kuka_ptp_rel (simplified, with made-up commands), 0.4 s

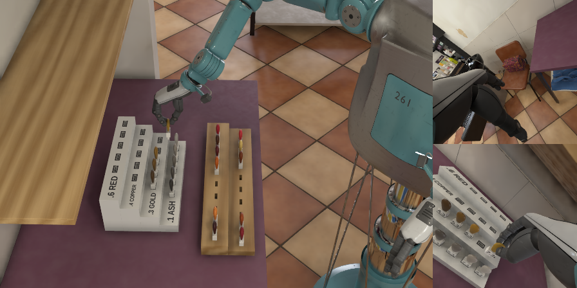R joints 5 89 -39 98 30 -42 93, 375 -602 159, 5 -5 -100, 70 -71 7, 5, tips 15 37 124, 25 56 125, 7 56 125. L joints 27 33 -36 140 19 -109 51, 373 169 270, 0 0 -100, -100 0 0, 96, tips 15 12 123, 21 -106 124, 4 -106 125. Torso joints 480. Base. Camera 1169 433 1247, -51 -54 -67, -72 69 0

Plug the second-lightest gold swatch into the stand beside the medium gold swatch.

R: PTP_REL {A1 5.82, A2 -9.23, A3 2.49, A4 -8.18, A5 2.06, A6 -2.61, A7 -12.04}
R: GRIP(0.0)
L: PTP_REL {A1 -0.02, A2 0.01, A3 -0.01, A4 0.07, A5 -0.02, A6 -0.03, A7 0.03}
